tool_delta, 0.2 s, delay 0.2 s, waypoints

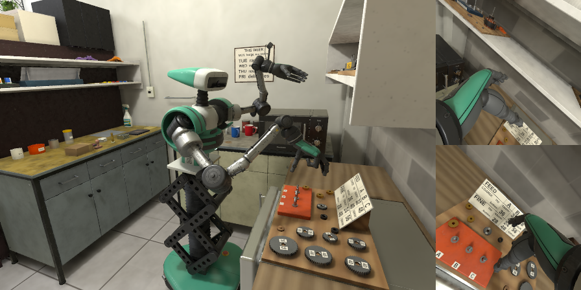R 344 372 867, -1 100 0, 97 1 -25, 96, tips 15 -12 123, 23 105 124, 7 106 125, -10 40 66, -21 39 59. L 398 10 1233, 45 41 -79, -86 -4 -51, 96, tips 15 12 123, 21 -106 124, 4 -106 125, -13 -107 122, -28 -104 102. Base. Camera 1409, -1 28 96, 100 3 0

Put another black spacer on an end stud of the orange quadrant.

R496506505500500500499t500508501i500492501m500496500r500500499l500500500 L500500500500500500500 B500500500
